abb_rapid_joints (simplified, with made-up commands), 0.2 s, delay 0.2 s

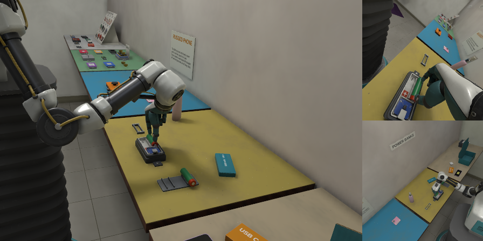R joints 14 26 105 65 -102 -61, 417 -251 945, 0 0 -100, 16 99 0, 25, tips 15 19 124, 15 74 125, 6 43 74, -10 40 67, -21 39 60. Torso joints 447. Base. Camera 5 -1065 1381, 50 78 -39, 85 -52 6
MoveAbsJ [14.1,26.4,104.7,65.1,-102.4,-61.0], v10, fine, tool0;
g_MoveTo 24.8;
Set_thumb [14.9,18.9,124.4];
Set_index [15.3,74.0,125.1];
Set_middle [6.1,43.5,74.5];
Set_ring [-9.8,40.2,66.6];
Set_little [-21.4,39.2,59.9];
Set_torso [446.8];
Set_base [0.0,0.0,0.0];

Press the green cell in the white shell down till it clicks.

MoveAbsJ [13.4,25.1,102.3,63.3,-101.1,-63.9], v50, fine, tool0;
g_MoveTo 25.2;
Set_thumb [14.9,19.1,124.9];
Set_index [15.2,74.4,125.1];
Set_middle [6.1,43.0,74.1];
Set_ring [-9.9,41.0,66.2];
Set_little [-21.2,39.2,60.1];
